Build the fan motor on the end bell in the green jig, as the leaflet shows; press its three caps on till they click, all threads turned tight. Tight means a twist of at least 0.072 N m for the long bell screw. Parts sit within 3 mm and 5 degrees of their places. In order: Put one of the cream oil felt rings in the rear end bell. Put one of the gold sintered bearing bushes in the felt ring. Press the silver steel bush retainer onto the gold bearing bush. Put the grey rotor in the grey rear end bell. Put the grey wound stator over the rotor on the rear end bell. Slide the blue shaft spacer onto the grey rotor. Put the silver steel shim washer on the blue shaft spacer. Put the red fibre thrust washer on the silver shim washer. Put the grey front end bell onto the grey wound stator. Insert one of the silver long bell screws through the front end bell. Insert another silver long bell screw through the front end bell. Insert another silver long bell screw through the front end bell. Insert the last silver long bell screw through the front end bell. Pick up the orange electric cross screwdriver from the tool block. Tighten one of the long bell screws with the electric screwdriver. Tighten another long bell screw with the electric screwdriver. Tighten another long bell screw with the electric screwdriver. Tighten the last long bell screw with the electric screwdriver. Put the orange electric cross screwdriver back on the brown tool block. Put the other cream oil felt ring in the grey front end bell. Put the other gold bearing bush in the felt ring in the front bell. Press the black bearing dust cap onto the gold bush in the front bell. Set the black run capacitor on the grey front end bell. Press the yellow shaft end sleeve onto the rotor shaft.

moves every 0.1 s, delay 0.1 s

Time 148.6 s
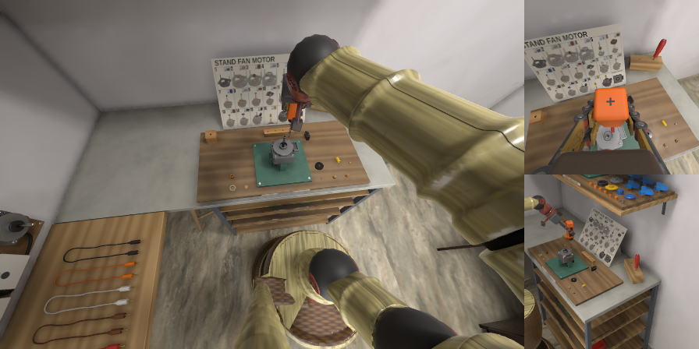C561 R530593369508577563599499489041e562528228

R469500496500503500500
R472500495500503500500
R480499495
R490498497
R498498498500500501500
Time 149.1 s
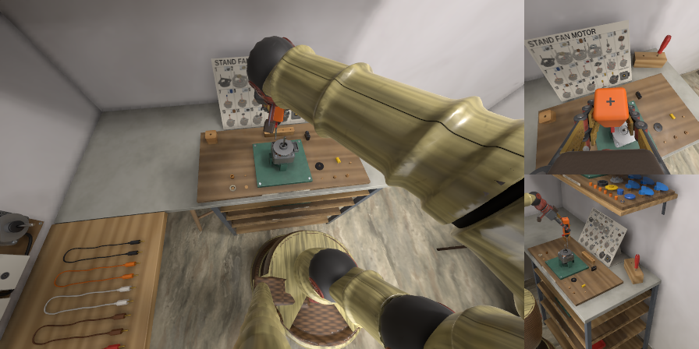C561 R517593367512578562599498483041e563527235

hold
hold
hold
R501503499501500501500
R501507500
R501509499
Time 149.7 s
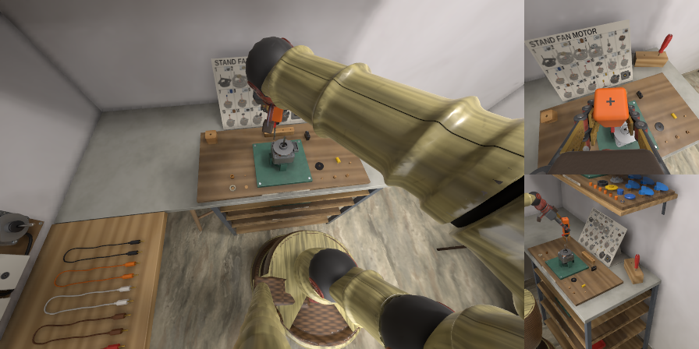C561 R516594367511578562599499483041e563527235

R501507499
R501507498
R501506498499500500500
R501507499
R501509499
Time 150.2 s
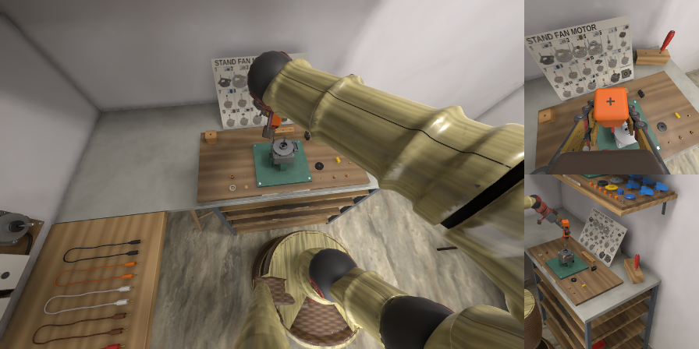C561 R515598367511577562599500483041e563528235

R501509499498500500500
hold
hold
R502510499
hold
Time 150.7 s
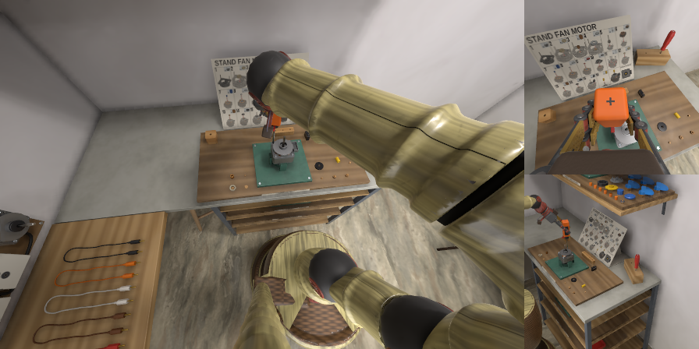C561 R515598367511578562599499484041e563528236

hold
hold
hold
hold
hold
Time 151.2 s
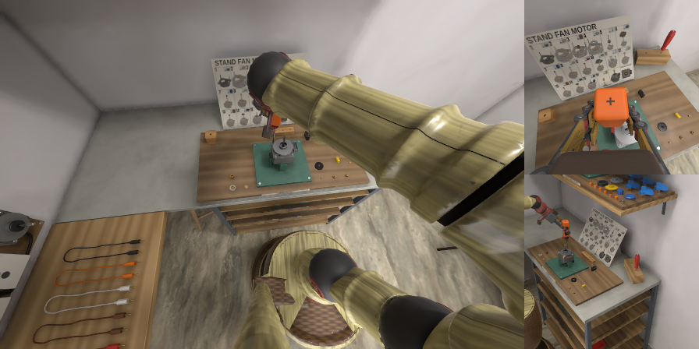C561 R515598367511577562599500484041e563528236

R501509499
hold
hold
hold
hold
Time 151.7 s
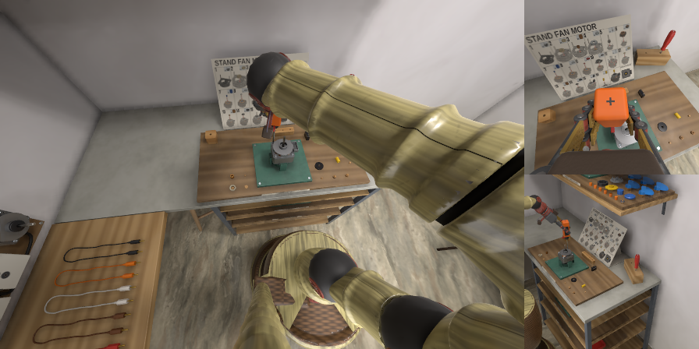C561 R515599367511577562599499484041e562528236

hold
hold
hold
hold
hold
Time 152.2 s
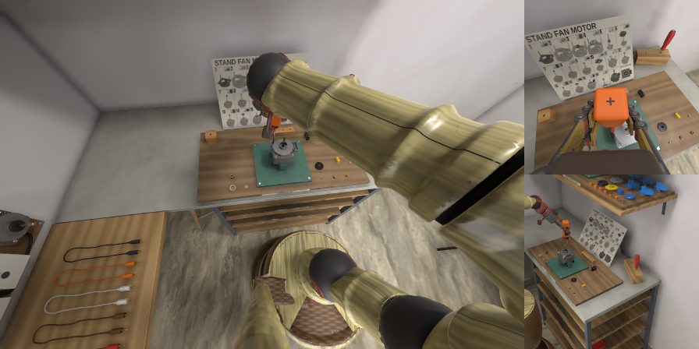C561 R515599367511578562599499484041e562528236

hold
hold
hold
hold
hold
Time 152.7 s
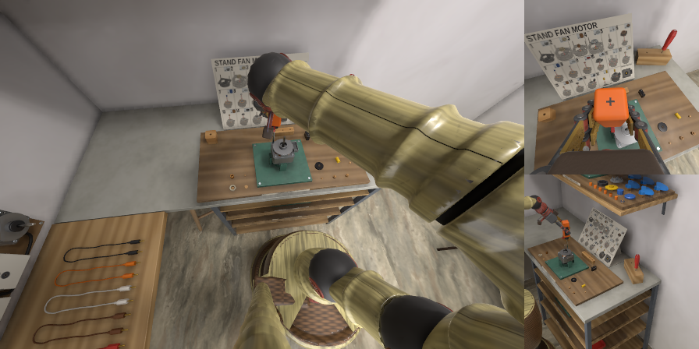C561 R515599367510578562599499485041e562528236

hold
hold
R501504499499501500500
R501501499500499500500
R501497499500498500500
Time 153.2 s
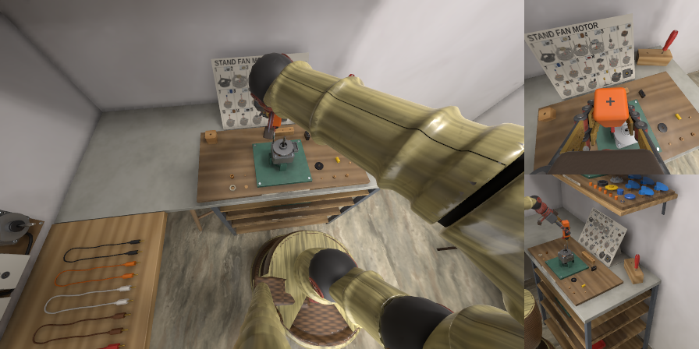C561 R515599367510578562599499486041e563528236

R501492499501497500500
R501484498
R502478496
R503484488500501501500
R503491480500502500500
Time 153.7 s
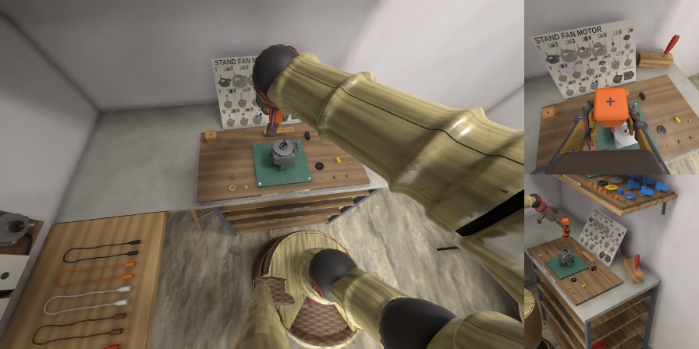C561 R516594366508577563599499489041e564528233

R504497471500503500500
R505499467500503500500
R504501470499503500500
R503500478499502500500
R502500489
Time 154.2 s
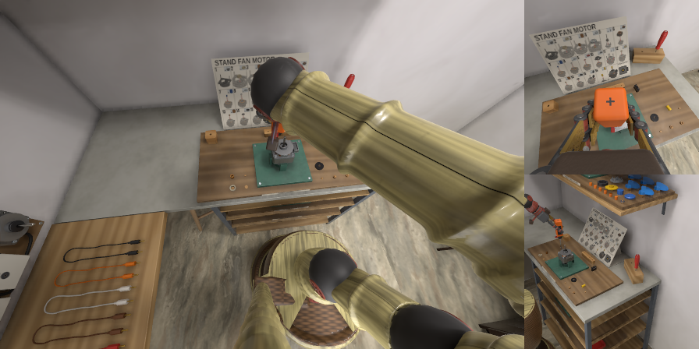C561 R517593355510577563599499485041e572530225

hold
hold
R501497498
hold
hold
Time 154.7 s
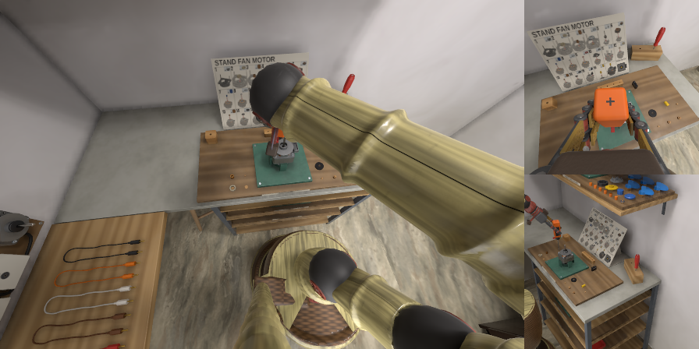C561 R517594351511578562599499484041e573531224

hold
hold
R501503498
R501507498501500501500
R501509498
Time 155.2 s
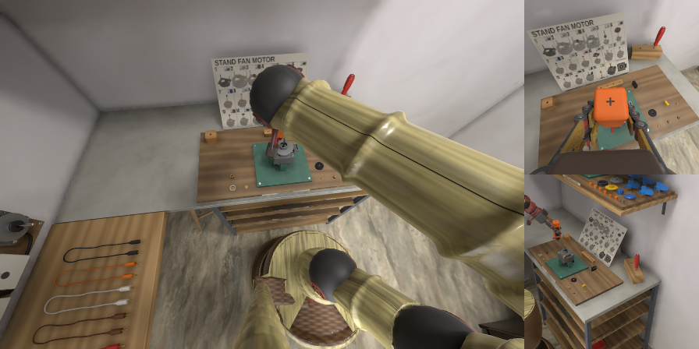C561 R517594350511578562599499484041e574531224

R501507498
R501506498
R501506499499500500500
R501506499
R501507499
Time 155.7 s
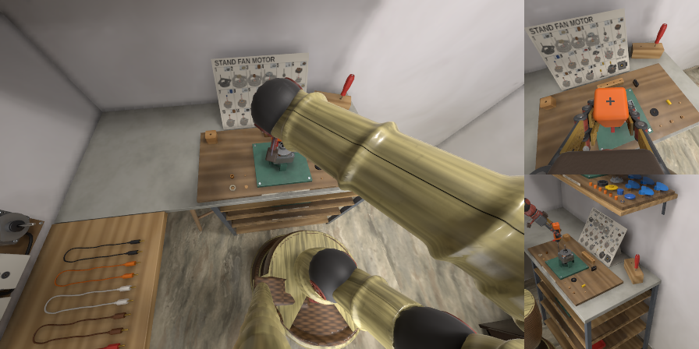C561 R517598351510577563599500484041e573531225

R501508499
R501508499498500500500
R501509500
hold
R501509499
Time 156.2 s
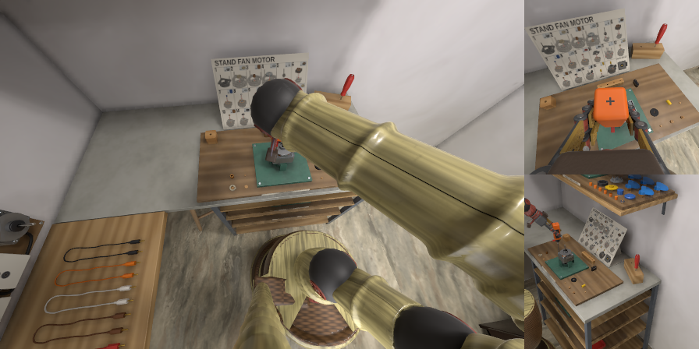C561 R517598351510577563599500484041e573531225

hold
hold
hold
hold
hold
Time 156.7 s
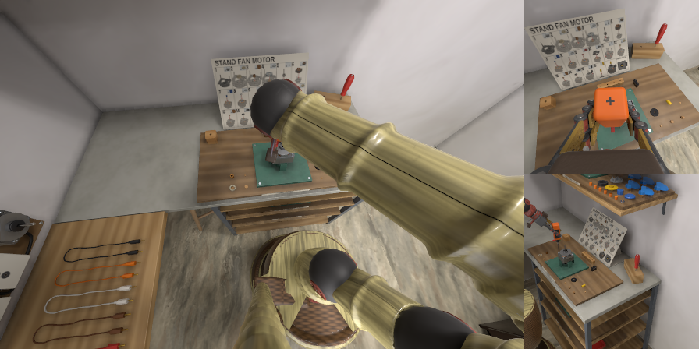C561 R517598351510577563599500484041e573531225

hold
hold
hold
hold
hold
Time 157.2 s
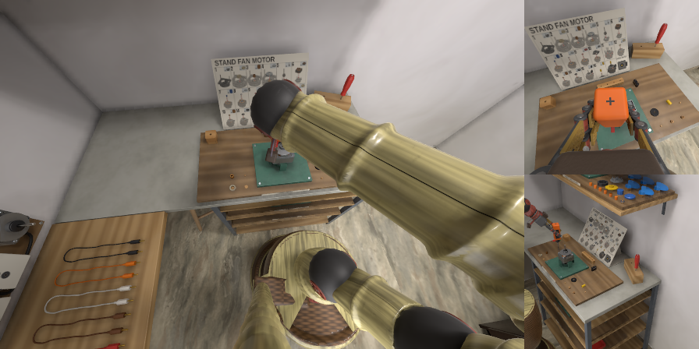C561 R517599351510577563599500484041e573531225

hold
hold
hold
hold
hold
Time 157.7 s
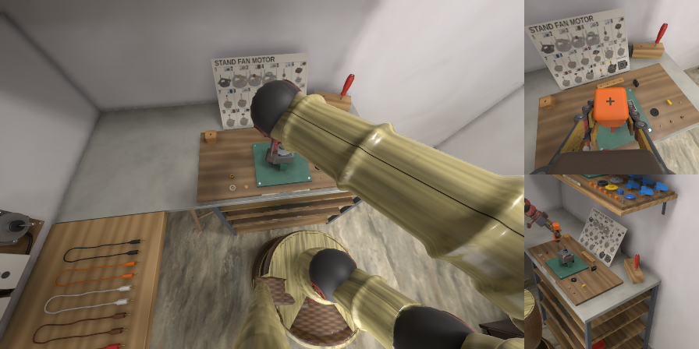C561 R517599351510577563599500484041e573531225

hold
hold
hold
hold
hold
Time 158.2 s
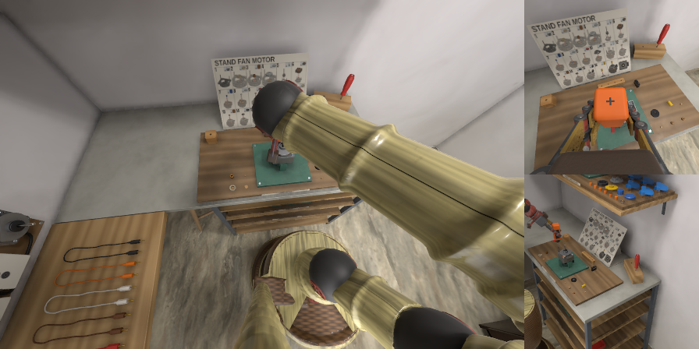C561 R517599351509577563599500486041e573531224

R502504499499501501500
R502501499499499501500
R501497499500498500500
R501492499500497500500
R501484499
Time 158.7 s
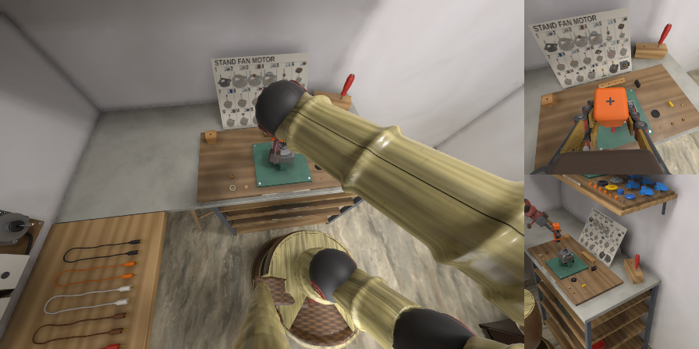C561 R517599350508577563599500488041e574531223

R504479498
R511484499500501500500
R519491500500502500500
R528496502501503500500
R533499502501504500500
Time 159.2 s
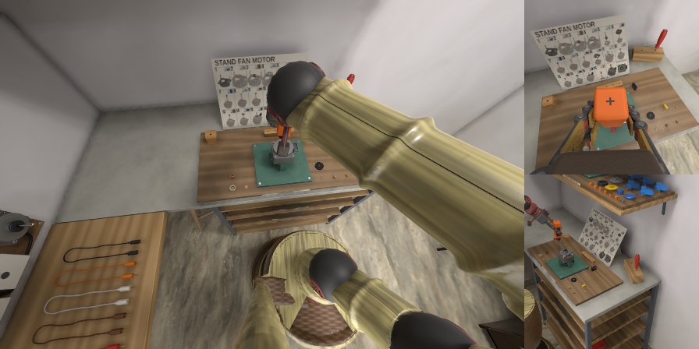C561 R521593351507578563599500488041e574532220

R531500501
R523499500500502499500
R512498500500502499500
R504498499
R501498499
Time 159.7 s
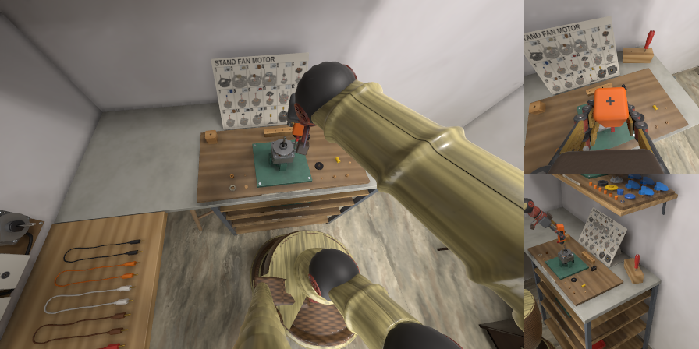C561 R534593352510577563599500484041e570533214

hold
hold
R502503498
R502507498
R502509499
R501508498
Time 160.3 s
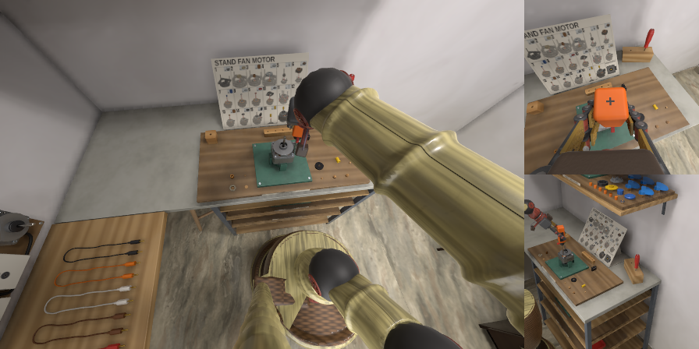C561 R534595352511577563599500484041e570533214

R501507498
R501506498
R501506499499500500500
R501508499
hold
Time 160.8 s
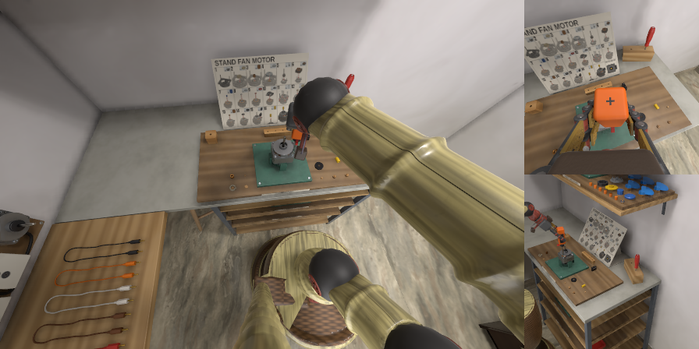C561 R534598352510577563599500484041e570534214

hold
R501509500
hold
hold
R501509499
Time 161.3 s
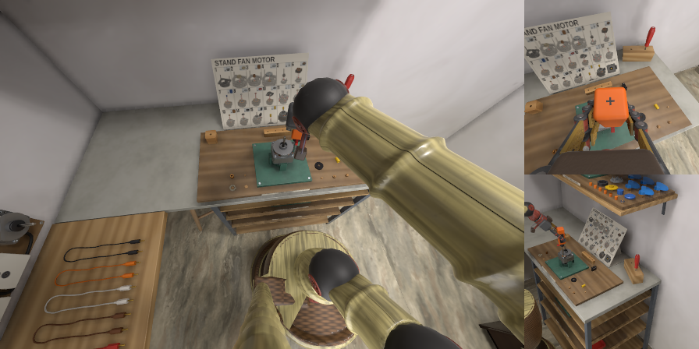C561 R534598352510577563599500484041e570534214

R501509499498500501500
hold
R501509500
hold
hold
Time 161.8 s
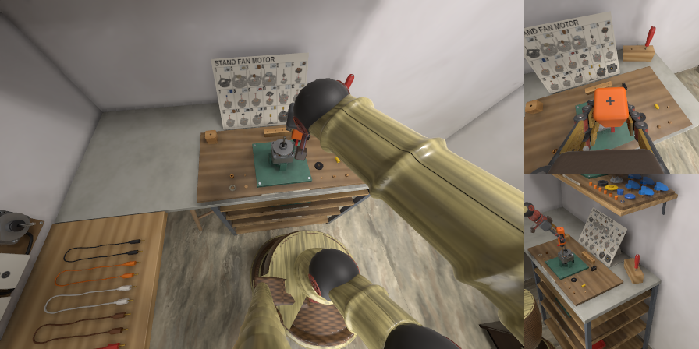C561 R534598352510577563599500484041e570534214

hold
hold
hold
hold
hold
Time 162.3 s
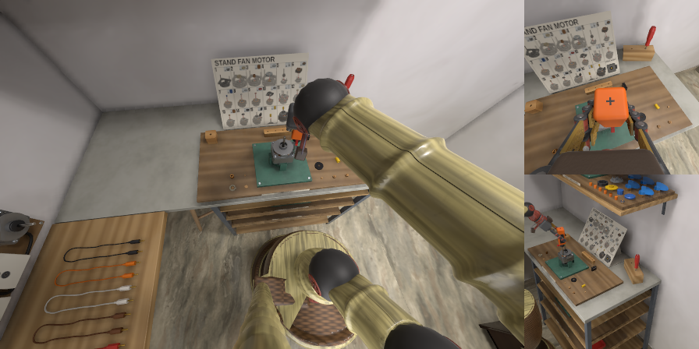C561 R534599352510577563599500484041e570534214

hold
R501507499
hold
hold
hold
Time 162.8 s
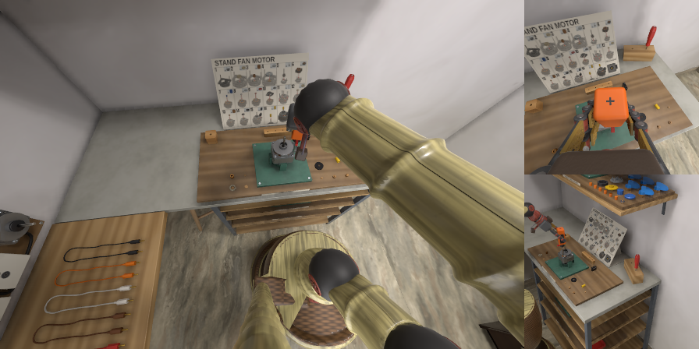C561 R534599352510577563599500485041e570534214

hold
hold
R502504499498501501500
R501500500499499500500
R501496499500498500500
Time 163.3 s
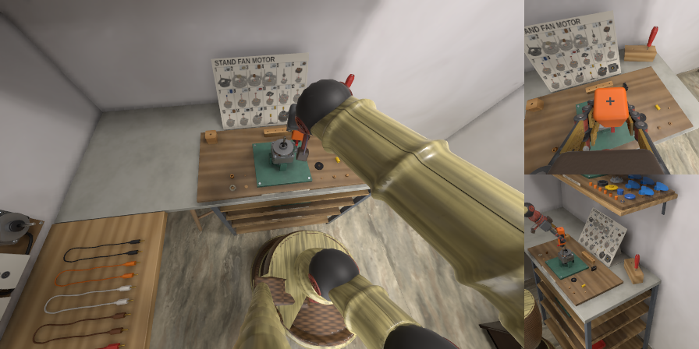C561 R534599352508577563599500487041e570534213

R501491499500498500500
R502480499
R504473500
R512474507
R522480516501501500500
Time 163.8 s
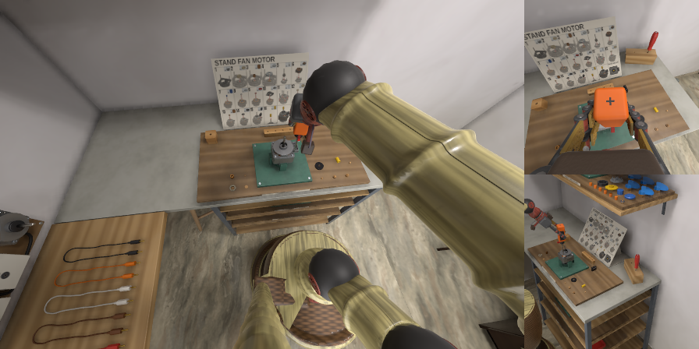C561 R535592353507577563599500489041e570534212

R530489522500502500500
R534497526
R535502533501502499500
R534504539
R531504544501502499500
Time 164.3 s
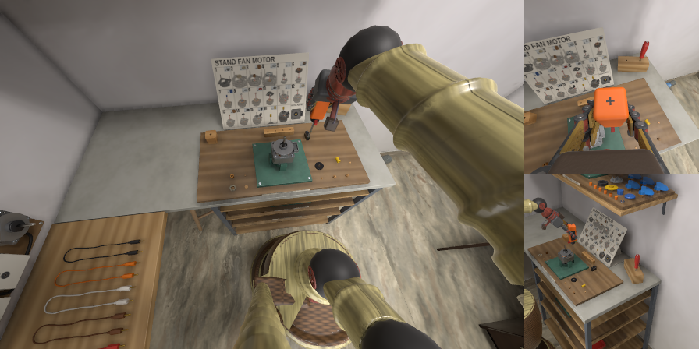C561 R548589365508578562599501487041e558530218

R528504546501502500500
R524505548501502500500
R522504548501502499500
R521504549501502499500
R520503550
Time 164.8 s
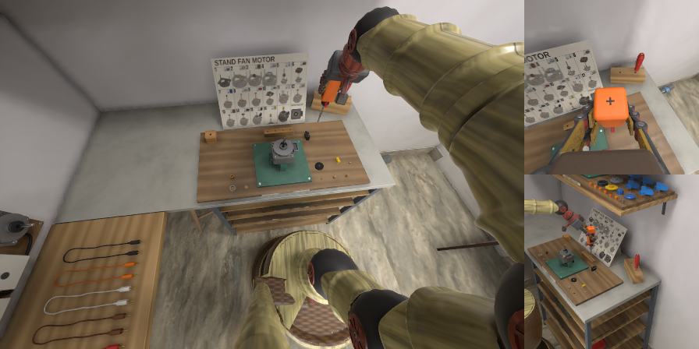C561 R563593392510578562599500484041e554526242

R519504550501502500500
R519504550
R518504550501502499500
R518503550502502499500
R518503549502502500500
